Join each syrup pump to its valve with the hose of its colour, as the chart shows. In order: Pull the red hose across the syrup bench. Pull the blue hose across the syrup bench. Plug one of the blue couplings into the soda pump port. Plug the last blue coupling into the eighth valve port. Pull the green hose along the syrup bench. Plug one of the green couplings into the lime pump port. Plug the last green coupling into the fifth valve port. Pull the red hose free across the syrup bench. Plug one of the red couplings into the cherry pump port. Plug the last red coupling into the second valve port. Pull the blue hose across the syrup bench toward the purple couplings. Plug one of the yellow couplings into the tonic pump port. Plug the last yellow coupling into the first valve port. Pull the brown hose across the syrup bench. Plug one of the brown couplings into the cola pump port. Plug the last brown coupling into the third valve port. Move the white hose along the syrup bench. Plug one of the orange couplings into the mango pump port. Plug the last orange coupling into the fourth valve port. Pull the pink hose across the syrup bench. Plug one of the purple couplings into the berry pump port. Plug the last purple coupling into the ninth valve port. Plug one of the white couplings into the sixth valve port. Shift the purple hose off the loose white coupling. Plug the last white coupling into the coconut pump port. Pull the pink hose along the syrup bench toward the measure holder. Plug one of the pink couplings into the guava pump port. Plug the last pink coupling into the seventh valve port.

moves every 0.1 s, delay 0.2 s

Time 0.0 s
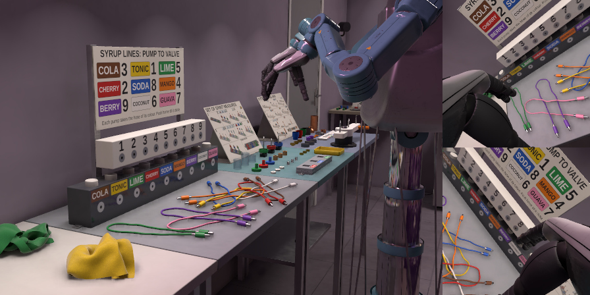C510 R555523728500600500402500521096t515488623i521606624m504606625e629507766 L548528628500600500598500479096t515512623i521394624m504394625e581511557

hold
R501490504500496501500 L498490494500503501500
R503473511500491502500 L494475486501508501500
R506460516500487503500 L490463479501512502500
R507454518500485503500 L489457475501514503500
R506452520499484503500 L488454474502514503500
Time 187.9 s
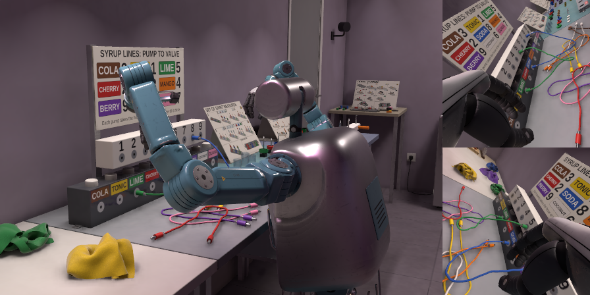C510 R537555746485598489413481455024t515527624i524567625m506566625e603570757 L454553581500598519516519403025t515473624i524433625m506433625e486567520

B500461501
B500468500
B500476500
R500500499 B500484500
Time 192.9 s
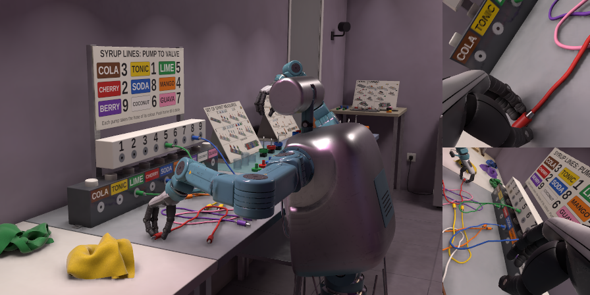C510 R546555766485598489413481454024t515527624i524567625m506566625e613570777 L456623597489599490580503440018t515469624i524436625m506436625e519575525

Lt500496500i500505500m500505500
Lt500499500i500502500m500501500
Lt501488496i499506498m500505498
Lt503476491i498511496m499510495
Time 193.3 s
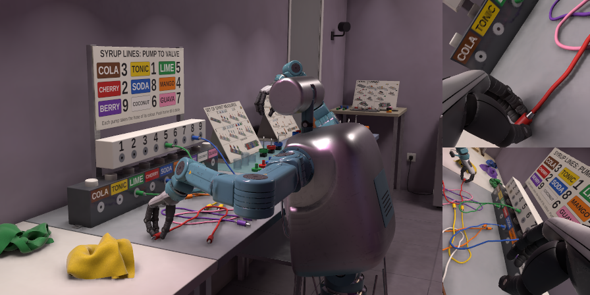C510 R546555766485598489413481454024t515527624i524567625m506566625e613570777 L455623597489599490580503440013t515467625i524439626m506440626e519575525

Lt504469486i497515494m499515493
L501503499499500499500
Li498517494m499515493
hold
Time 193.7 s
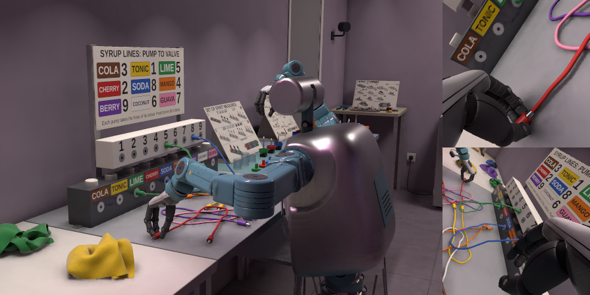C510 R546555766485598489413481454024t515527624i524567625m506566625e613570777 L456623597489599490580503440009t515464624i523440626m506440625e519575525

Lt503471487
L501503500
hold
L501493501499502499500
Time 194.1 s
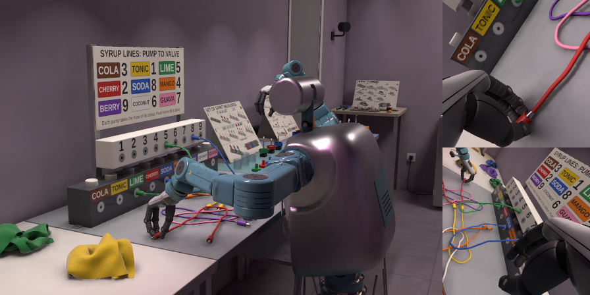C510 R546555766485598489413481454024t515527624i524567625m506566625e613570777 L455623597489599490580503440009t515464624i525440626m506440625e518575525

L501477503499505499500
L500462509499509499500
L501456516499514499500
L500457523498517499500
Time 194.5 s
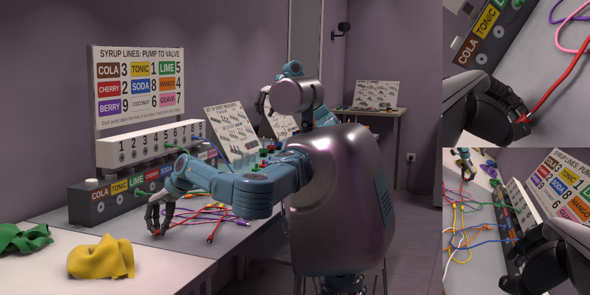C510 R546555766485598489413481454024t515527624i524567625m506566625e613570777 L456617598490599490577501436009t515465624i525440626m506440625e517575526

L500462528498518499500
L500469531498518498500
L500475533498518499500
L499482535498518499500
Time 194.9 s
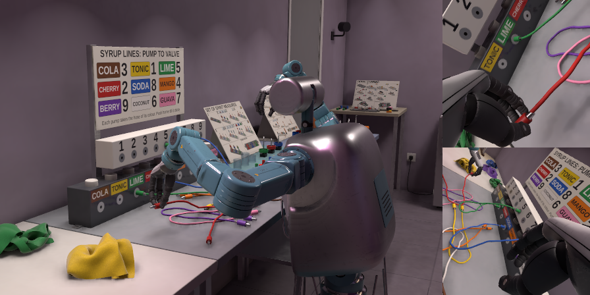C510 R546555766485598489413481454024t515527624i524567625m506566625e613570777 L456600608489599490559499419009t515465624i525441626m506440625e503575533

L499487537498518499500e469493529
L499493539498517500500e472493530
L500496540498517500500
L501502542498518500500
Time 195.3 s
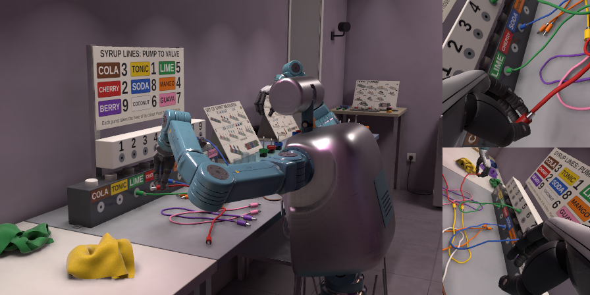C510 R546555766485598489413481454024t515527624i524567625m506566625e613570777 L455592623487599490535495407009t514465624i525441626m506440626e489573546

L500505544499518500500t506471487m499516492
L500509546499518500500
L501511548498518501500
L501514549498517501500
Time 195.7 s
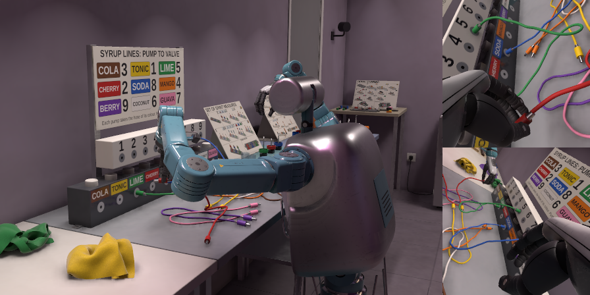C510 R546555766485598489413481454024t515527624i524567625m506566625e613570777 L455593641485598491510492401009t514465624i525441626m507440626e479573562

L501517549499517501500
L501518549499517501500e489503544
L501518549499516501500
L499517546499515501500
